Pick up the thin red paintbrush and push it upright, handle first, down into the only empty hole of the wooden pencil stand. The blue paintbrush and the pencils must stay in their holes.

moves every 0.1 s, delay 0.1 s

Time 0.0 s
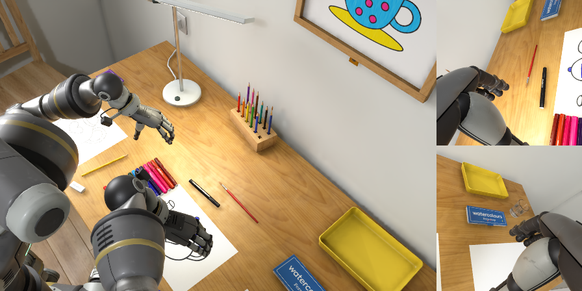C551 R480700346500600500599500488080t513490603i518589604m503590605r489590602l476588586e467648269 L452721433500600500401500512081t513510603i518411604m503411605r489410602l476412586e359711442

hold
Lm500501500
Li498500500m500516499r500509501l500502501
Li497500500m500537488r500536496l502520506
Li496500500m501547468r502554473l505545497
Li497500500m502535463r502543457l506551473
Lm501515473r502520462l503532461
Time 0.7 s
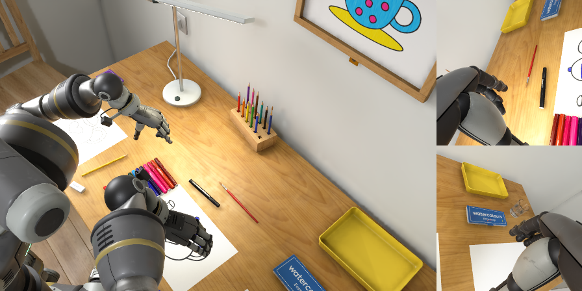C551 R480700346500600500599500488080t513490603i518589604m503590605r489590602l476588586e467648269 L452721433500600500401500512064t513510603i514411604m504456584r490458587l480447589e359711442

Lr501503481l501510471
Lm500501495l501500488
Lm500500496r500499496l501499495
L504506499t500497501i500503501
L511515497500499500500t500493501i500507501
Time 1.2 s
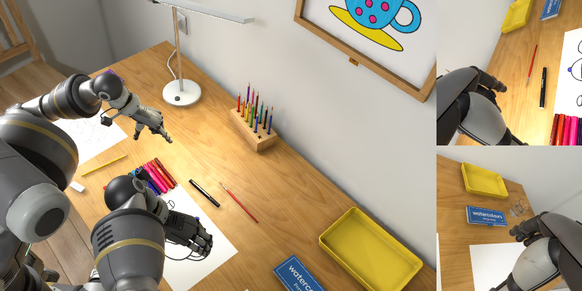C551 R480700346500600500599500488080t513490603i518589604m503590605r489590602l476588586e467648269 L452721433500600500401500512061t513511603i513411604m505463563r492466557l482467551e359711442

L521524494500495500500t500491499i500510498l500500499
L531530491500491500500t500490494i500510493
L540533489500485500500t500489489i500509489
L547534487500480500500t500489488i500509489
L552532485500477499500t500490491i500509493e557518506
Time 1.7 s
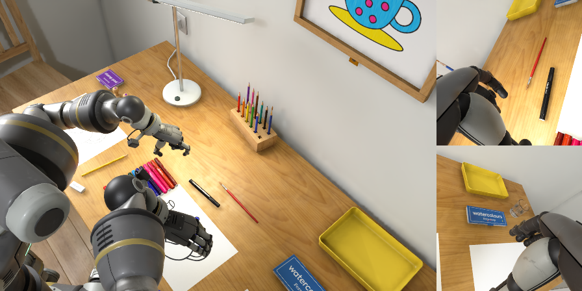C551 R480700346500600500599500488080t513490603i518589604m503590605r489590602l476588586e467648269 L465734430499600500400499498039t513497599i513426598m505463562r492466556l482467550e369715446

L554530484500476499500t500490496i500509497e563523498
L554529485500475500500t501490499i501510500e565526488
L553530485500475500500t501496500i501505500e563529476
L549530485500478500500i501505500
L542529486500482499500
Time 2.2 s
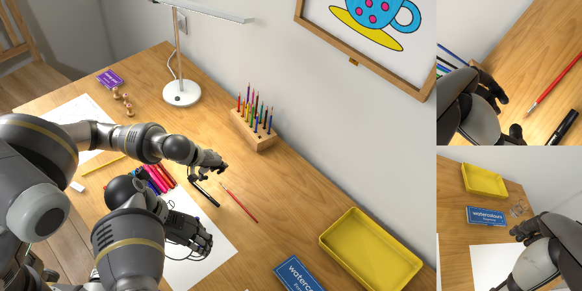C551 R480700346500600500599500488080t513490603i518589604m503590605r489590602l476588586e467648269 L497753421499600500413499450018t514482591i514440592m505463562r492466556l482467550e402727442

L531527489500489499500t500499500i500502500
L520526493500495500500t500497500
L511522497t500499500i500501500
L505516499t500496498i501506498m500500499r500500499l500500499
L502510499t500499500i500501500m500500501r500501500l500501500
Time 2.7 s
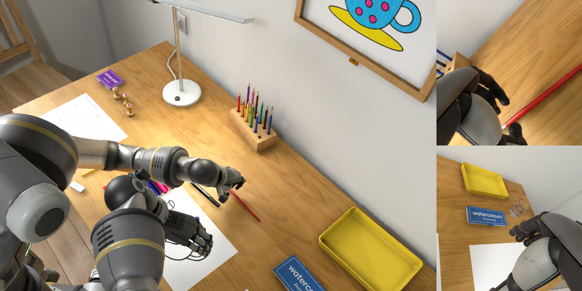C551 R480700346500600500599500488080t513490603i518589604m503590605r489590602l476588586e467648269 L509766417499600500421499438015t514481591i514443592m505463562r492466556l482467550e417735430

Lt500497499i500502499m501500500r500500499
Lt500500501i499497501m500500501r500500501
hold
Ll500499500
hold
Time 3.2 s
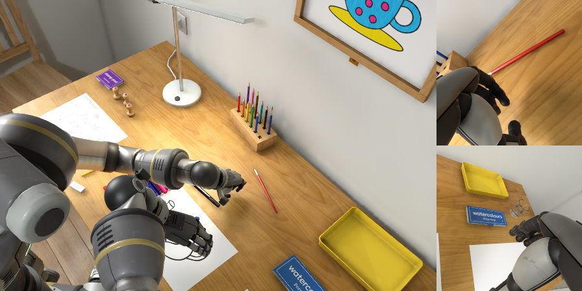C551 R480700346500600500599500488080t513490603i518589604m503590605r489590602l476588586e467648269 L510768417500600500421499438013t514479591i514443592m505463562r492467556l482468550e417736429

hold
L507499504500503500500
L515498508500506500500
L524498513500509499500
L530498516500511499500
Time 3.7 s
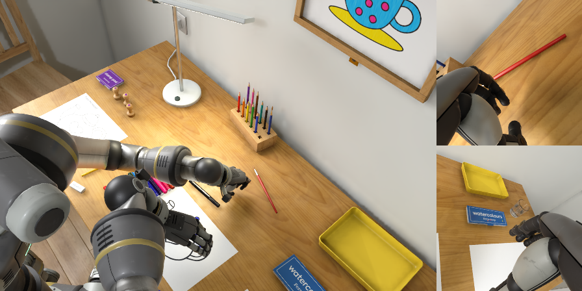C551 R480700346500600500599500488080t513490603i518589604m503590605r489590602l476588586e467648269 L514768419500600500418499443013t514479591i514443592m505463562r492466556l482467550e419735430

L533499517500513500500
L532501517501513500500
L527502514501511499500
L521503511500508499500
L514503507500505500500
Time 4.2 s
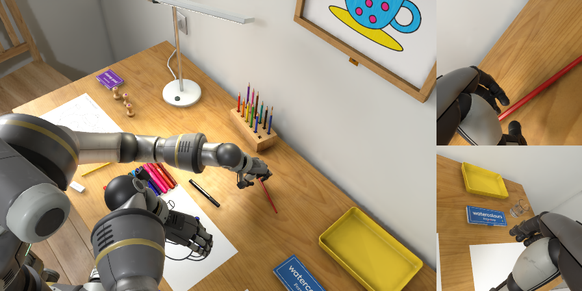C551 R480700346500600500599500488080t513490603i518589604m503590605r489590602l476588586e467648269 L530768428500600501407500463013t514479591i514443592m505463562r492466556l482467550e429729432

L509502505500503500500
hold
hold
hold
L500501500
L500503500
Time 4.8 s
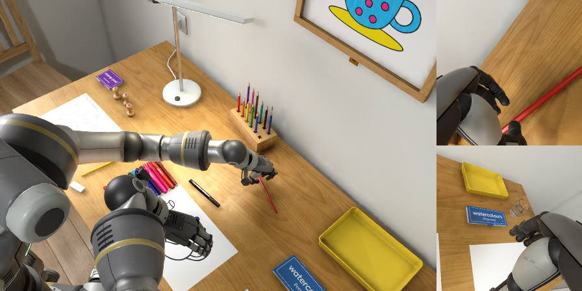C551 R480700346500600500599500488080t513490603i518589604m503590605r489590602l476588586e467648269 L534769429500600500406500466013t514479591i514443592m505463562r492466556l482467550e433727431

L499505499
L498506499
L499506500
L500505500
L500505500
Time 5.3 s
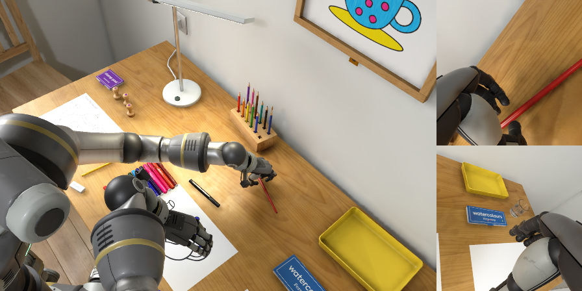C551 R480700346500600500599500488080t513490603i518589604m503590605r489590602l476588586e467648269 L533771429500600500406500466013t514479591i514443592m505463562r492466556l482467550e432728431

L500506500
L500506500
L500505499
L500505499
L500500500
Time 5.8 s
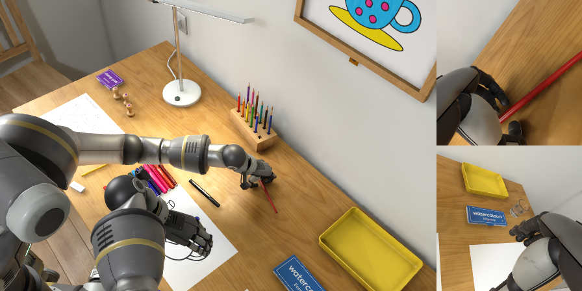C551 R480700346500600500599500488080t513490603i518589604m503590605r489590602l476588586e467648269 L533774429500600500406500466013t514479591i514443592m505463562r492466556l482467550e432729430

hold
hold
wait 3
Lt500499500i500501500
Lt501495500i501505500
hold
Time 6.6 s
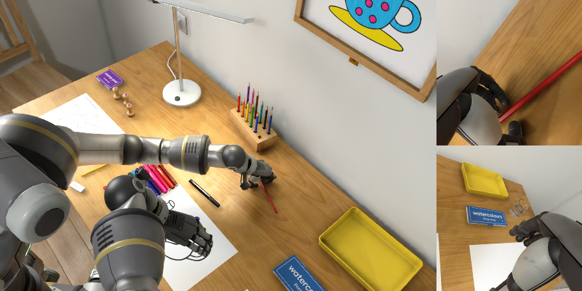C551 R480700346500600500599500488080t513490603i518589604m503590605r489590602l476588586e467648269 L533774429500600500406500466012t514478591i514443592m505463562r492466556l482467550e432729430

Li500505500
Lt500498500i500505500
Li501505500
Lt500498500i501505500
Lt500497500i501505500
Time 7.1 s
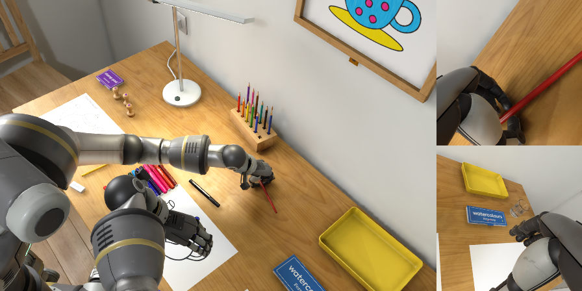C551 R480700346500600500599500488080t513490603i518589604m503590605r489590602l476588586e467648269 L533774429500600500406500466003t515473591i516451592m505463562r492466556l482467550e432729430

Lt500496500i500505500
Lt500499500i500501500
Lt500499498i500502498m500500499r500500499
Lt501496497i501504497m500500497r500500497l500500498
L500501500l501500498
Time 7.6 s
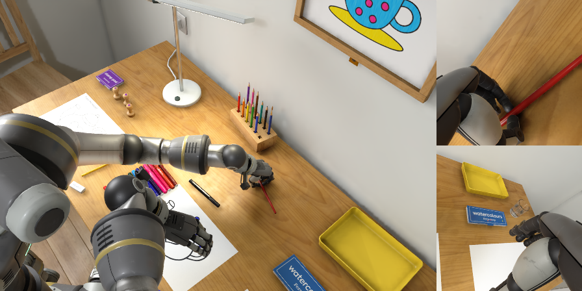C551 R480700346500600500599500488080t513490603i518589604m503590605r489590602l476588586e467648269 L533774429500600500406500466000t515472591i516454592m505463562r492466555l482467550e432729430

L500501500t501495498i501505498m500500497
L500501500t500495498m500500497r500500498l501500498
L500502500r500500498
Lm500500497r500500498l500500498
hold
